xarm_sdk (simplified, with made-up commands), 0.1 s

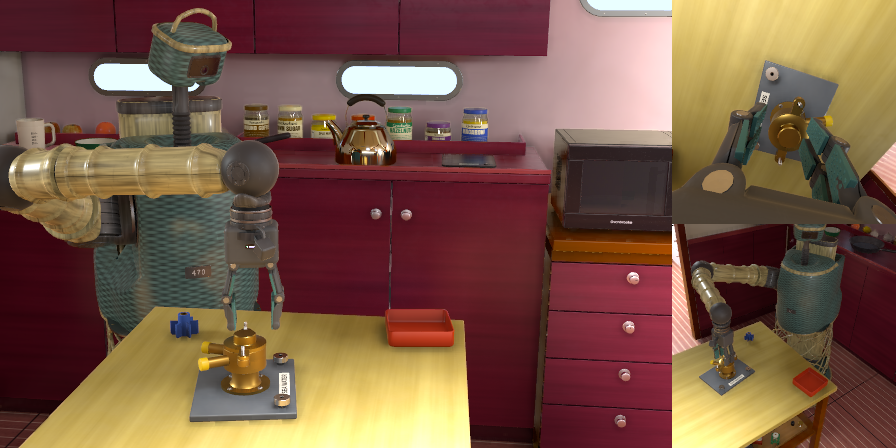R 860 -29 140, 1 0 -100, -26 -97 0, 54. Base. Camera 2112 -327 610, -92 32 -24, 33 94 0
arm.set_servo_cartesian([860.1, -29.2, 140.5, -179.9, -0.7, -14.8])
arm.set_gripper_position(413)
base.move(0.0, 0.0, 0.0)

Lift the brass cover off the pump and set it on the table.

arm.set_servo_cartesian([838.4, -36.4, 137.1, -180.0, -0.2, -14.8])
